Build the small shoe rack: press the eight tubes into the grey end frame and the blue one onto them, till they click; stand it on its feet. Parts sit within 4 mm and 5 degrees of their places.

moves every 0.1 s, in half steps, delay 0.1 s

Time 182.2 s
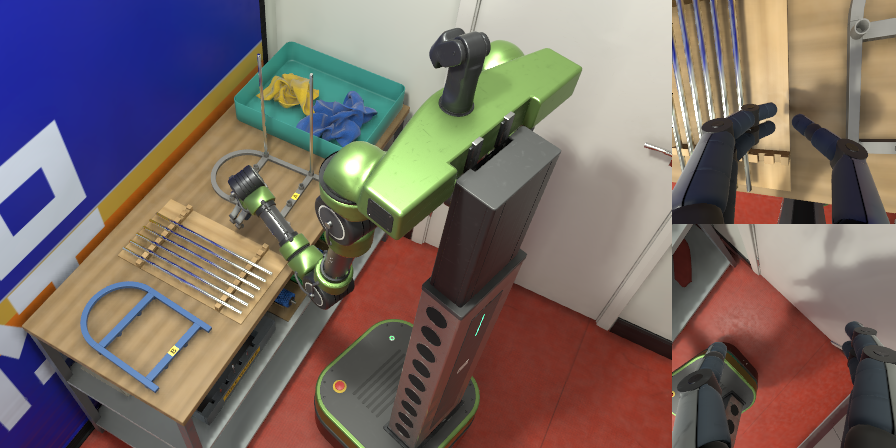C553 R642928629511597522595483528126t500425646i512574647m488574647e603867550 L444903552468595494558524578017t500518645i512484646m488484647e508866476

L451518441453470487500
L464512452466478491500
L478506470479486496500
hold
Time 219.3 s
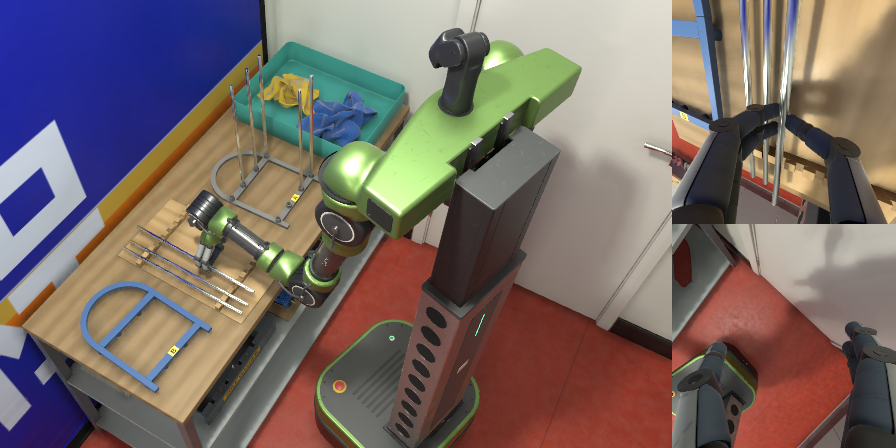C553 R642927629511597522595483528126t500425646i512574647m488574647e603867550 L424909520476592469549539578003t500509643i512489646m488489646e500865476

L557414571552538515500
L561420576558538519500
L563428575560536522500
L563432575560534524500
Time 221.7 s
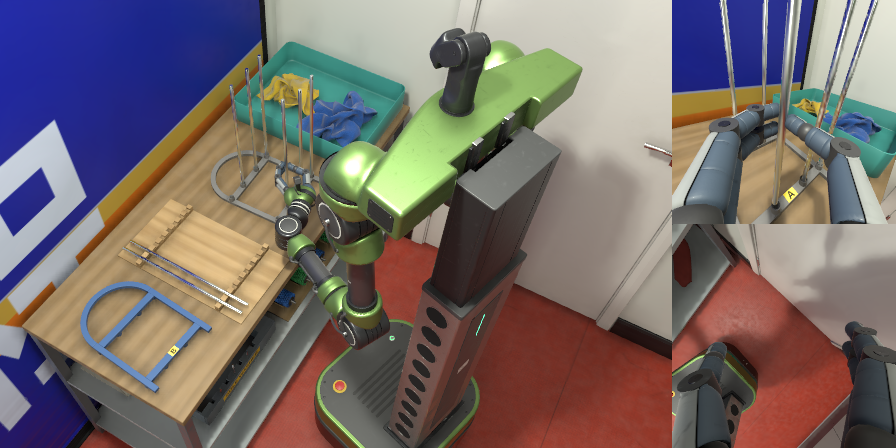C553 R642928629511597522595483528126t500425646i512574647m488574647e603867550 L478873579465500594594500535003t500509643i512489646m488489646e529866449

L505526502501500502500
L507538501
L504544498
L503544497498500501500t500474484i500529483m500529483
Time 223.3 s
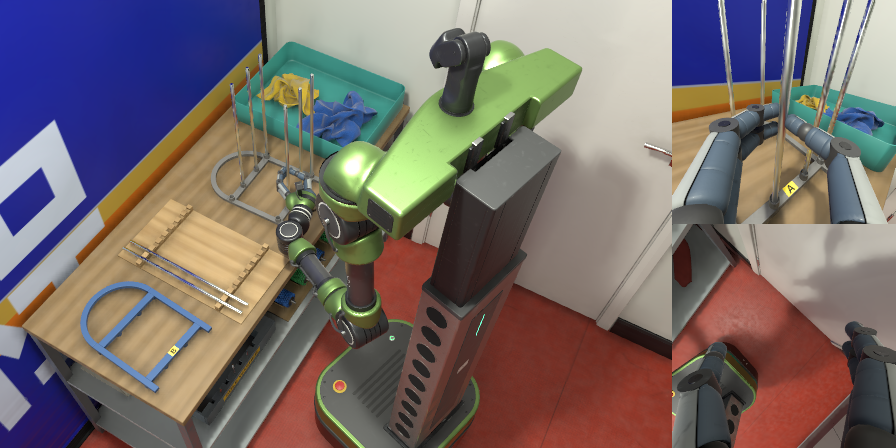C553 R642928629511597522595483528126t500425646i512574647m488574647e603867550 L479880580465499594594501535003t500509643i512489646m488489646e528866449

hold
L499502498t500478487i500522490m500522490
L499506498t500492496i500508497m500508497
Lt500501500i500499500m500499500
L500504496t500502500i500498500m500498500
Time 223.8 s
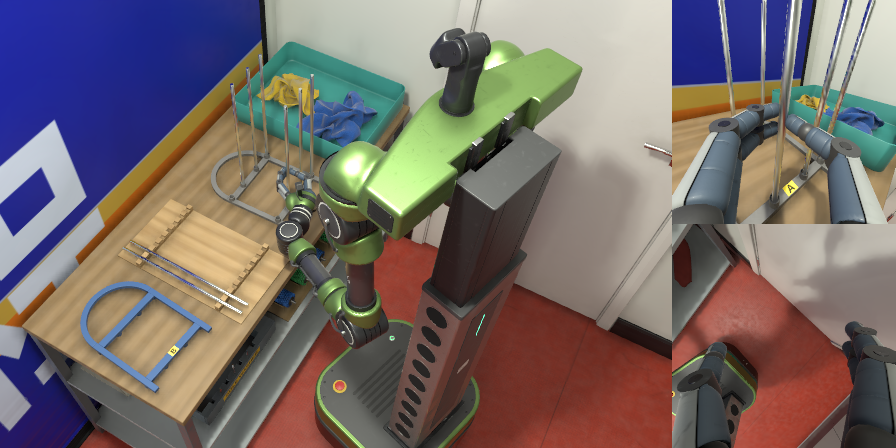C553 R642927629511597522595483528126t500425646i512574647m488574647e603867550 L479880580465499594594500535004t500510643i512489647m488489647e528866449

L505500481t500503500i500497500m500497500
L509502461497498499500
L500508435487496495500
L484518413475492487500t500501501i500498500m500498500
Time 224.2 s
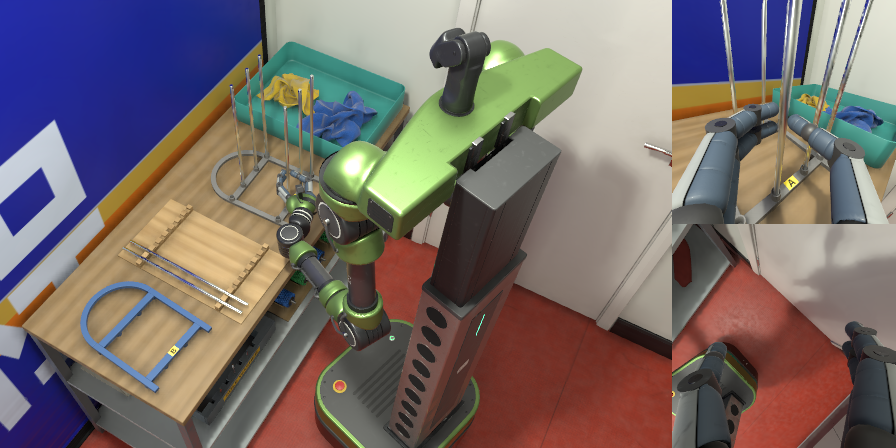C553 R642928629511597522595483528126t500425646i512574647m488574647e603867550 L479881577465500594594500535010t500513643i512486647m488486647e529866448

L462526401461488480500t500503502
L441534399450482474500
L423538407441478469500t500503501
L409540415436474467500
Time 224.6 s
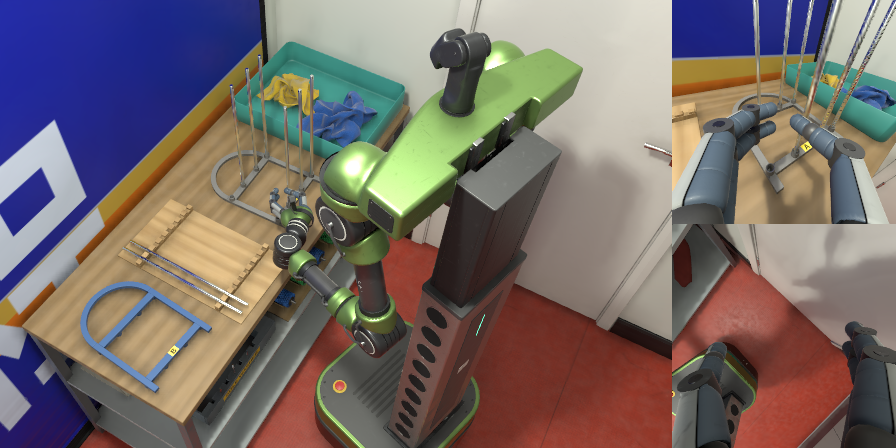C553 R642927629511597522595483528126t500425646i512574647m488574647e603867550 L474885562460523589591499541014t500516645i512484647m488484647e538863443

L401538423436470467500
L396536425434468468500t500501500
L396532425435464469500
L400530425435464471500
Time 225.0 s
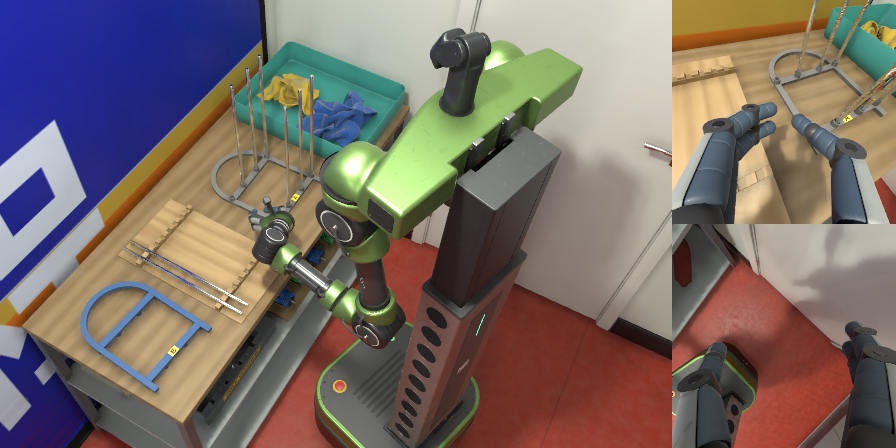C553 R642928629511597522595483528126t500425646i512574647m488574647e603867550 L458892550456559568584500554016t500517645i512484647m488484647e538865449

L405526426436462473500
L409524426434462474500
L413520429435460476500
L415518430437460475500
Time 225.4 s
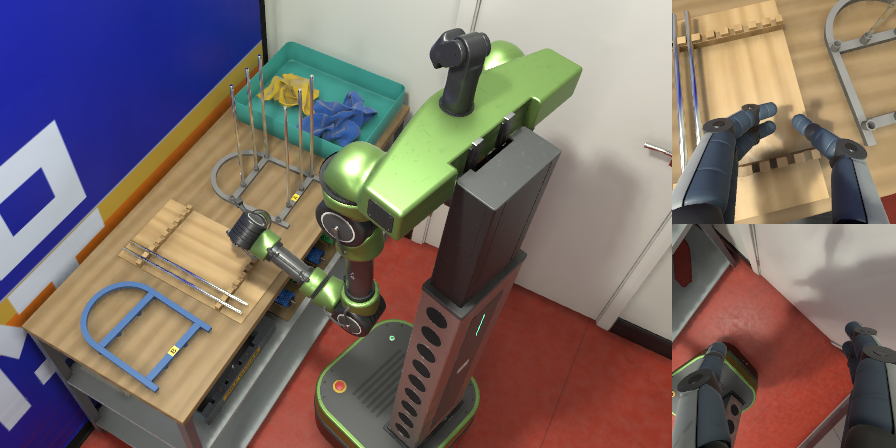C553 R642927629511597522595483528126t500425646i512574647m488574647e603867550 L443898537457583534573510568016t500517645i512484647m488484647e527867459

L417518429438458477500
L420522430440458476500
L424524430440458478500
L430526432444460481500
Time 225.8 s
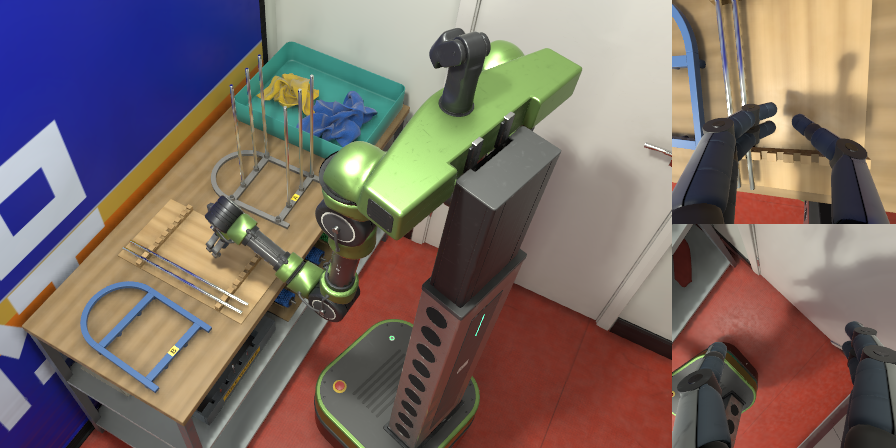C553 R642928629511597522595483528126t500425646i512574647m488574647e603867550 L430902526465594495558526577016t500518645i512484647m488484647e512868469

L444522441454466485500
L461516454465474489500
L477508473478484494500
L489504485
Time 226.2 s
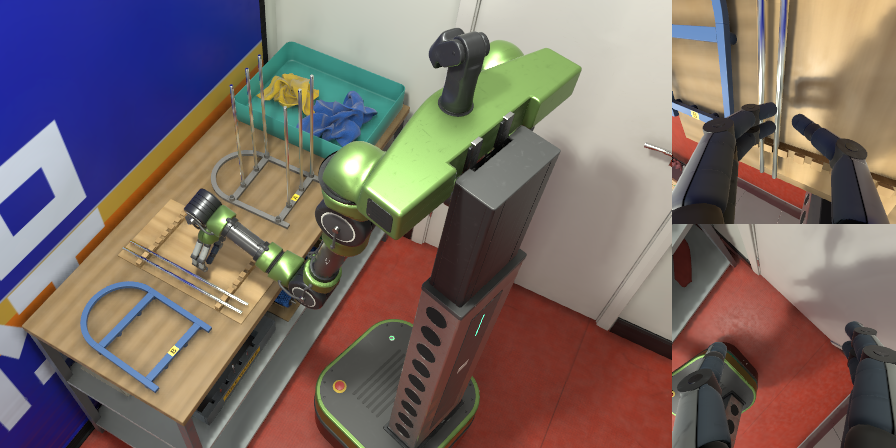C553 R642927629511597522595483528126t500425646i512574647m488574647e603867550 L422905516477591467547540578016t500518645i512484647m488484647e499865476

hold
hold
hold
L498510494
L495524489
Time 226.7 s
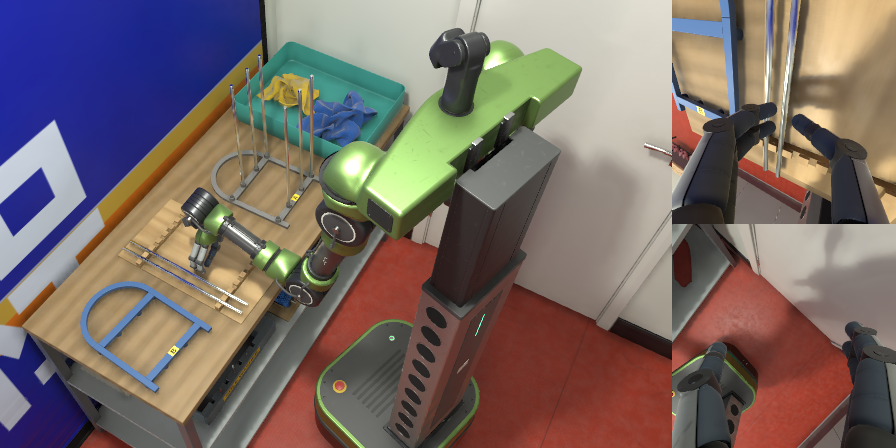C553 R642927629511597522595483528126t500425646i512574647m488574647e603867550 L421905515478590463546543578016t500518645i512484647m488484647e497864477

L493538483
L491546480502500499500
L491548480
L492542482
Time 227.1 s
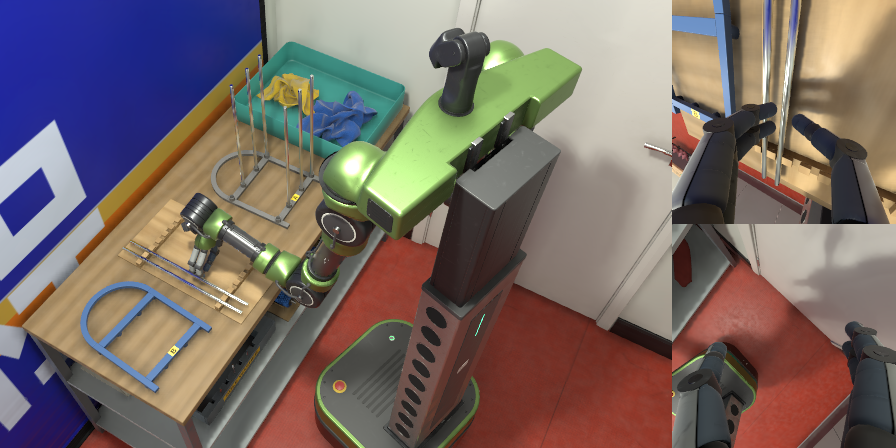C553 R642927629511597522595483528126t500425646i512574647m488574647e603867550 L420910513478590463546543578016t500518645i512484647m488484647e498865476

L494528487
hold
L500506496500500500500
hold
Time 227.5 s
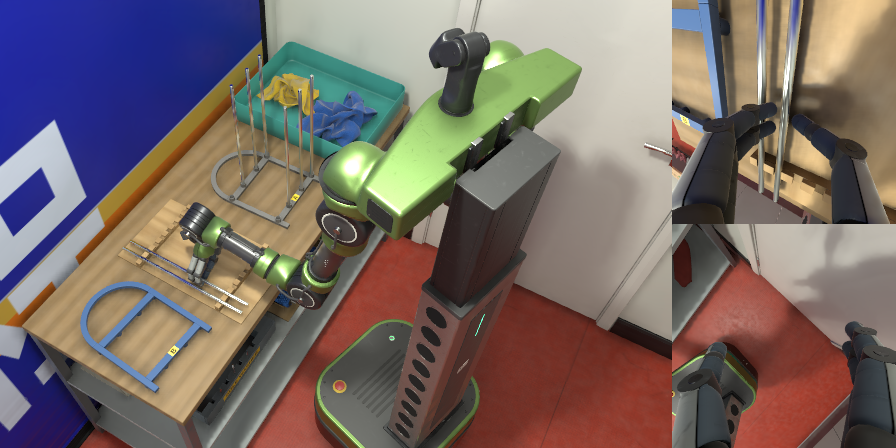C553 R642927629511597522595483528126t500425646i512574647m488574647e603867550 L419916511478591464546542578016t500518645i512484647m488484647e498865476

hold
hold
L500498500t500496500i500505500m500505500
Lt500495500i500506500m500506500
Li500506500
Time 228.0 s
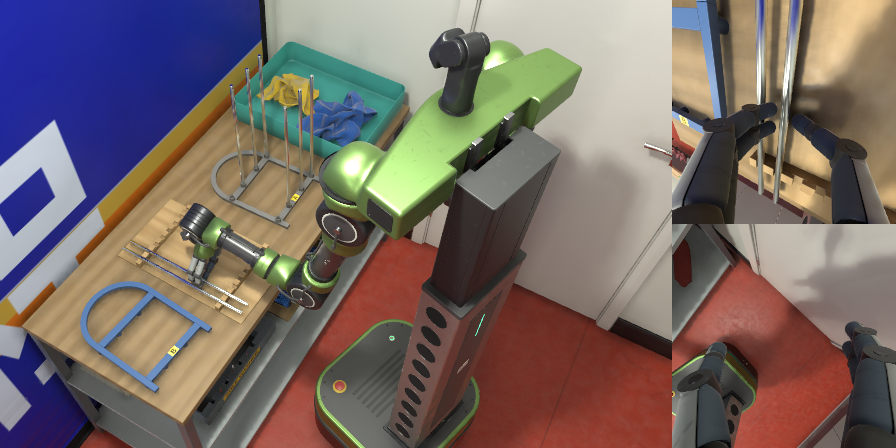C553 R642927629511597522595483528126t500425646i512574647m488574647e603867550 L419916511478591464546542578015t500517645i512485647m488485647e498865476

Lt500495500i500506499m500506499
Lt500495500i500501499m500501499
Lt500494497i500507497m500507497
Lt500481489i500517492m500517492
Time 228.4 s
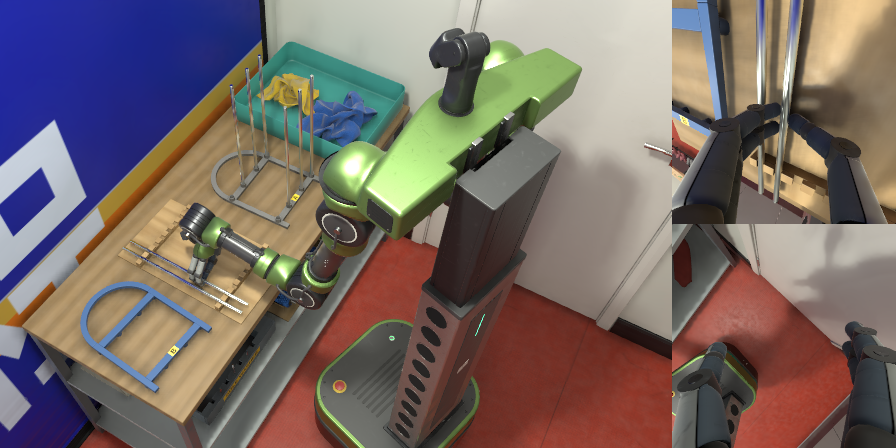C553 R642927629511597522595483528126t500425646i512574647m488574647e603867550 L419916511478591464546542578007t500512646i512489647m488489647e498865476

Lt500471480i500527486m500527486
L501496497t500469479i500529484m500528484
L502482499t500471481m500529484
L502462504503502501500t500473483
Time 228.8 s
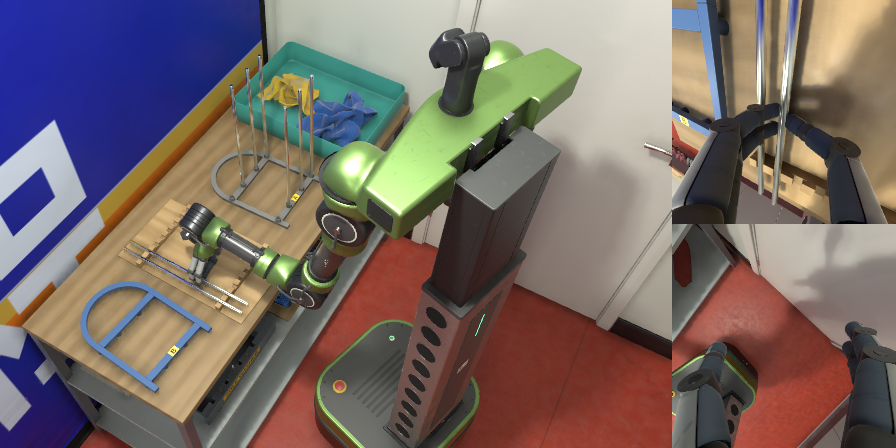C553 R642927629511597522595483528126t500425646i512574647m488574647e603867550 L419916511478591464546542578002t500509643i512489647m488489647e498865476

L502436521512510503500
L502416540525518507500
L503406564538528512500
L506404580547534519500
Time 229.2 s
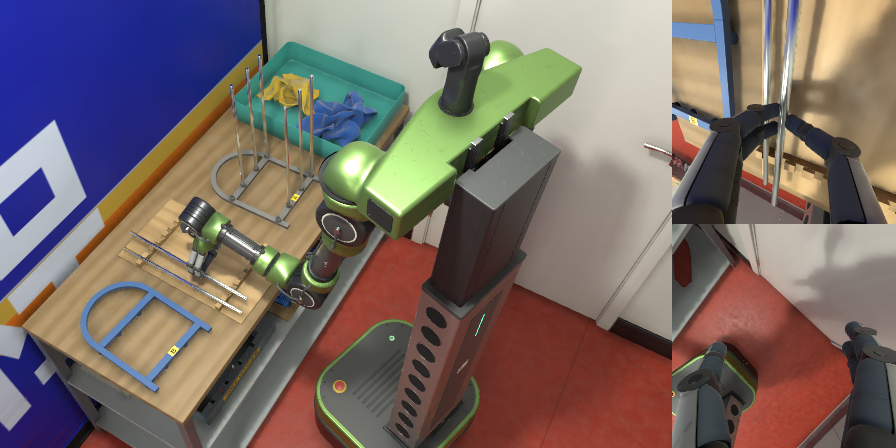C553 R642927629511597522595483528126t500425646i512574647m488574647e603867550 L419908514476592469549539578002t500509643i512489647m488489647e498865476

L508408590553536523500
L511414596559536527500
L511420596563536530500
L512424595564534531500
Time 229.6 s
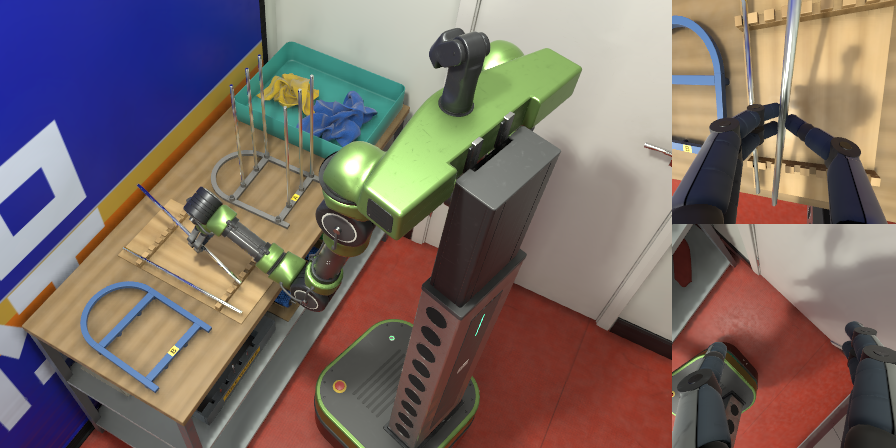C553 R642927629511597522595483528126t500425646i512574647m488574647e603867550 L419894528462593500560524577002t500509643i512489647m488489647e501866474

L515426596564532533500
L518430597564532533500
L520434598565530535500i500530483m500529483
L524438601565530535500
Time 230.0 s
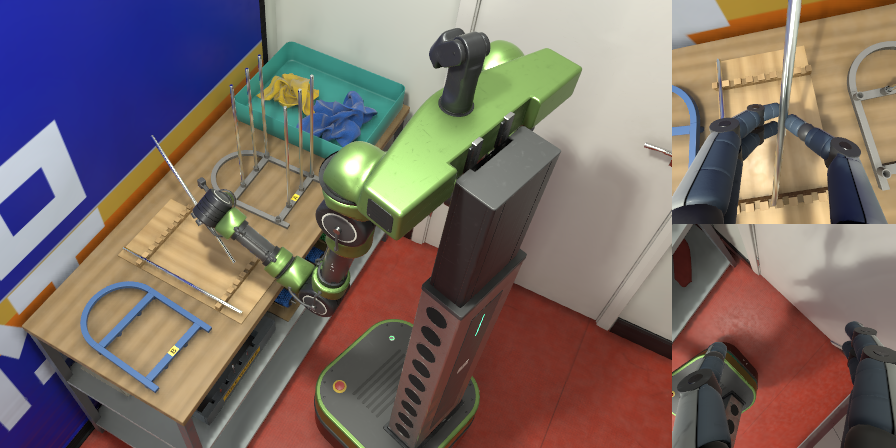C553 R642927629511597522595483528126t500425646i512574647m488574647e603867550 L421882545451578538570510570002t500509643i512489647m488489647e506867471

L528446601564526538500
L533454603565524540500
L539464605566518541500
L543472606565514540500
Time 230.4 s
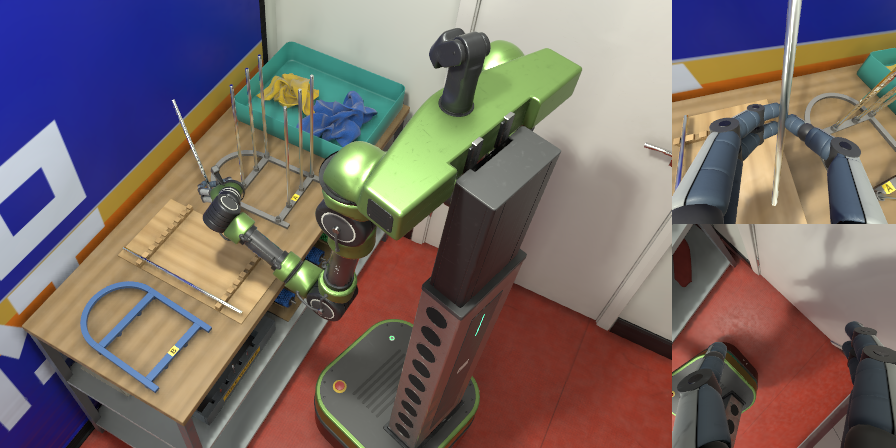C553 R642927629511597522595483528126t500425646i512574647m488574647e603867550 L425872563447549569580502560002t500509643i512489647m488489647e511867469

L546488602562510539500
L543506590554508534500t500474484m500530483
L534526564537506525500
L519536535522502515500
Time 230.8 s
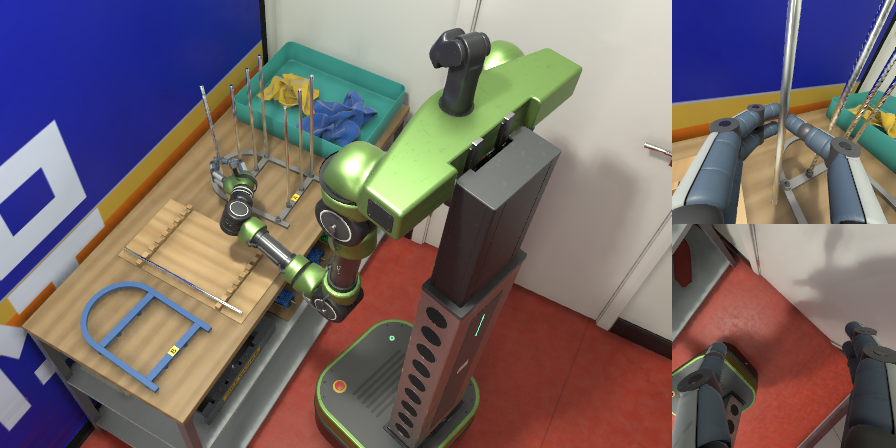C553 R642928629511597522595483528126t500425646i512574647m488574647e603867550 L432868580446512583584499555002t500509643i512489647m488489647e514868468

L510530513
L503518503
hold
hold
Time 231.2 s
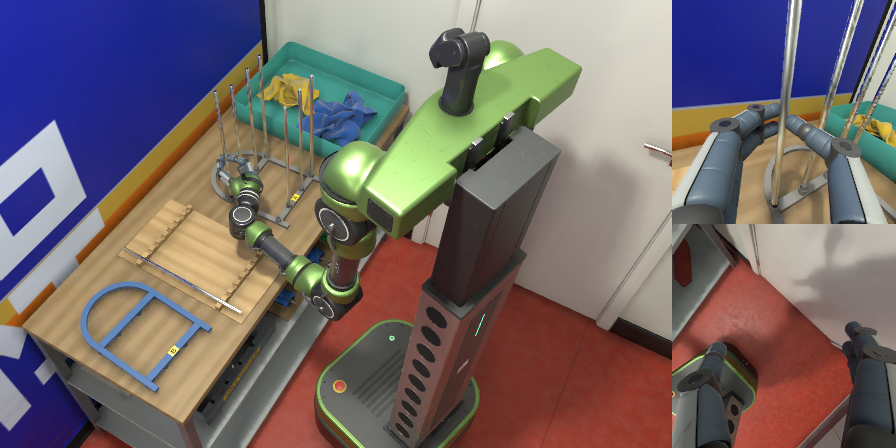C553 R642928629511597522595483528126t500425646i512574647m488574647e603867550 L434873584446500584584500554002t500509643i512489647m488489647e513868469

hold
L500510500503502501500
L501520502
L501530502503500501500
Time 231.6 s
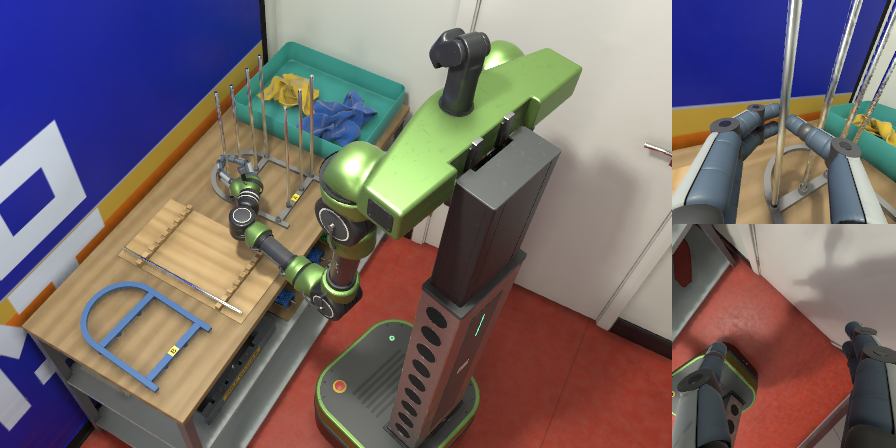C553 R642928629511597522595483528126t500425646i512574647m488574647e603867550 L434874585446500584584500554002t500509643i512489647m488489647e513868469

L501532502
L502534499
L501534497
L501534497
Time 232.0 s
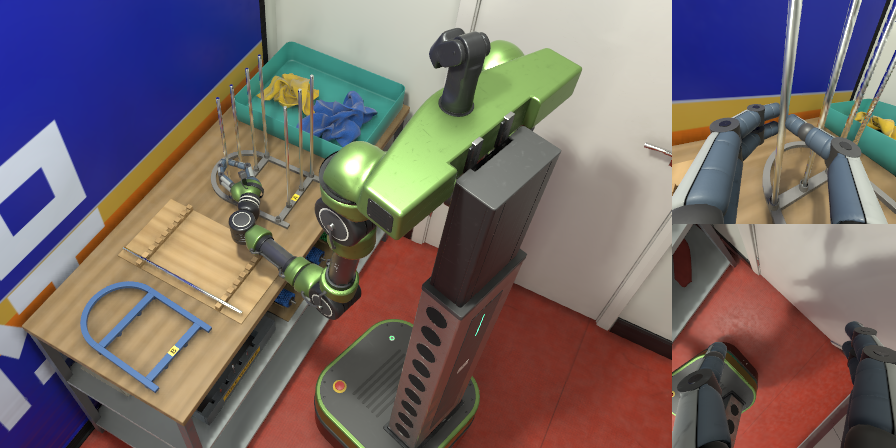C553 R642928629511597522595483528126t500425646i512574647m488574647e603867550 L434879585446499584584500554002t500509643i512489647m488489647e512867470

L501530497
L502528495497500499500t500474485i500530482
L502524495
L502516495t500471482i500528485m500528485
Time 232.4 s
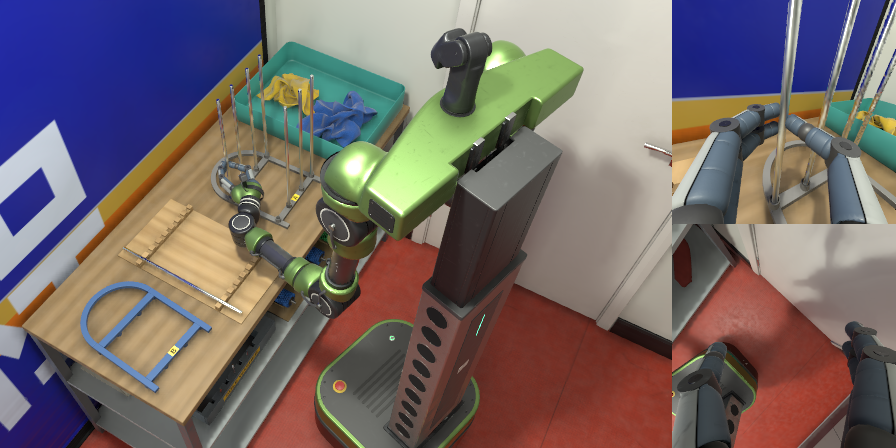C553 R642928629511597522595483528126t500425646i512574647m488574647e603867550 L434881585446497584584500554003t500509643i512489647m488490646e511867471

L501506497498500496500
L501498497
L501492497499500498500
hold
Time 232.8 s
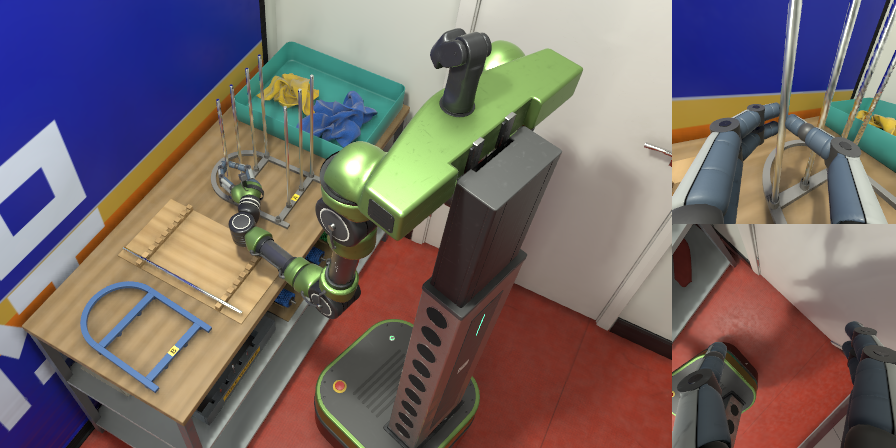C553 R642928629511597522595483528126t500425646i512574647m488574647e603867550 L434881585446498584584500554002t500509643i512489647m488489647e511867471

hold
hold
L500494496
hold
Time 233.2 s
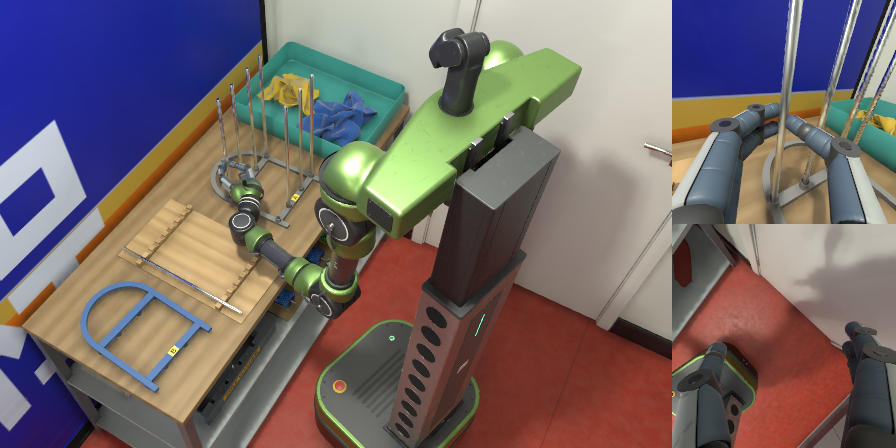C553 R642927629511597522595483528126t500425646i512574647m488574647e603867550 L434880585446499584584500554002t500509643i512489647m488489647e512868470

hold
L499498498
Lt500475485i500524487m500524487
L499500498t500489495i500511496m500511496
L501504497t500501500i500499500m500499500
L501506497t500502500i500498500m500498500
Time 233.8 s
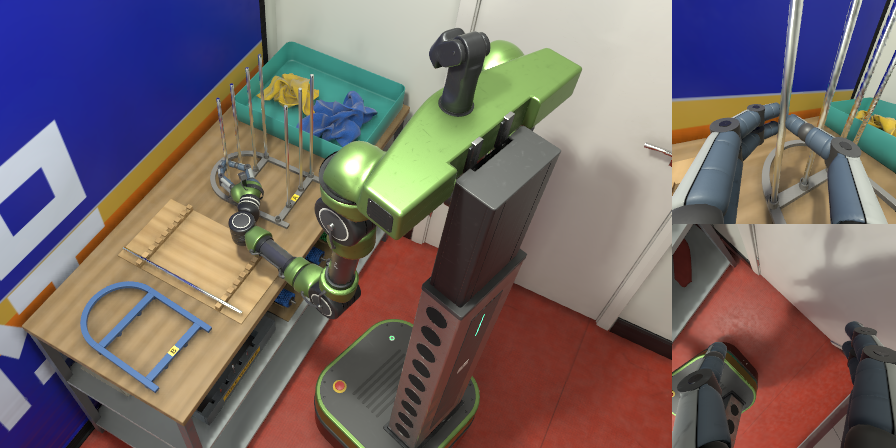C553 R642927629511597522595483528126t500425646i512574647m488574647e603867550 L434880585446499584584500554003t500509643i512489647m488489647e512867470

Lt500503500i500497500m500497500
L508502488t500503500
L516502471i500498500m500498500
L518506445491498495500t500500499
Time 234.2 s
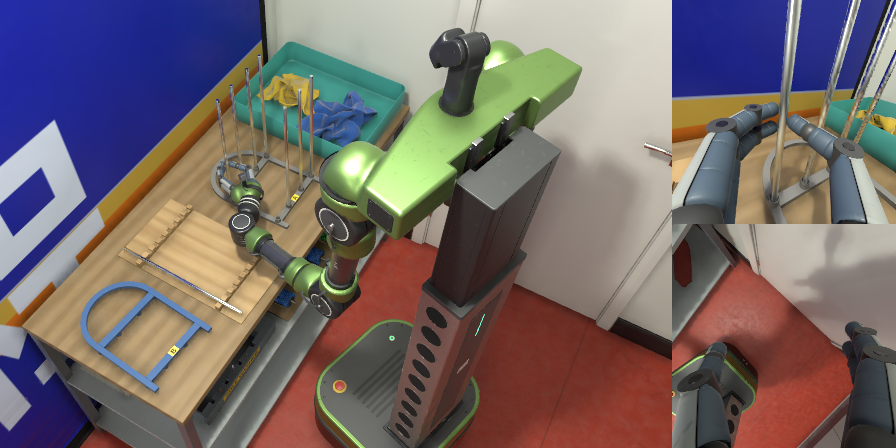C553 R642927629511597522595483528126t500425646i512574647m488574647e603867550 L434881585446499584584500554010t500513643i512486647m488486647e512867470

L515514419481498486500t500499500i500498499m500498499
L500524400466494477500t500502501
L486534391456492469500t500503502
L470538391447488464500t500504502
